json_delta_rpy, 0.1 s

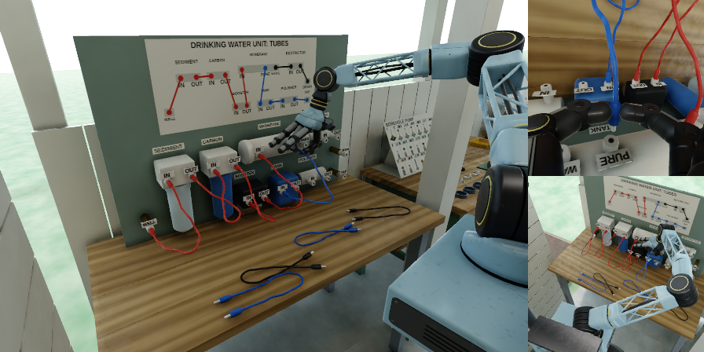R 744 -163 266, 16 28 -95, 11 95 30, 7, tips 0 -17 156, 30 125 157, 0 13 158, -30 123 158. Base. Camera 8 627 636, 71 -58 -39, -64 -76 -3

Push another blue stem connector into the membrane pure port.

{"arm": {"position": {"x": 4.6, "y": -0.8, "z": 0.0}, "rotation": {"roll": 0.9, "pitch": 0.9, "yaw": 0.0}, "grip": 0.00}}
